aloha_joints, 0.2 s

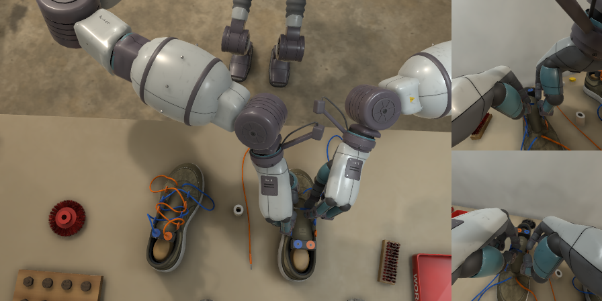R joints 140 26 -95 97 -113 62 -89, 840 121 123, 1 39 -92, 100 -5 -1, 3, tips 24 41 133, 27 76 136, 9 54 92. L joints 137 58 -94 118 41 -55 91, 837 158 136, 40 -32 -86, -92 -14 -37, 0, tips 21 -48 153, 25 -69 155, 9 -55 79. Torso joints 241. Base. Camera 980 5 1023, -27 -6 -96, -16 99 -1
[2.391, 1.007, -1.649, 2.057, 0.708, -0.954, 1.585, 0.00, 0.021, -0.048, 0.153, 0.025, -0.069, 0.155, 0.009, -0.055, 0.079, 2.451, 0.448, -1.656, 1.699, -1.964, 1.075, -1.557, 0.03, 0.024, 0.041, 0.133, 0.027, 0.076, 0.136, 0.009, 0.054, 0.092, 0.241, 0.000, 0.000, 0.000]

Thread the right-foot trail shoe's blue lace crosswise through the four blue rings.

[2.389, 1.013, -1.665, 2.059, 0.692, -0.935, 1.597, 0.00, 0.023, -0.062, 0.148, 0.026, -0.057, 0.150, 0.009, -0.055, 0.079, 2.451, 0.476, -1.662, 1.718, -1.967, 1.076, -1.566, 0.03, 0.024, 0.041, 0.133, 0.027, 0.075, 0.135, 0.009, 0.054, 0.093, 0.241, 0.000, 0.000, 0.000]
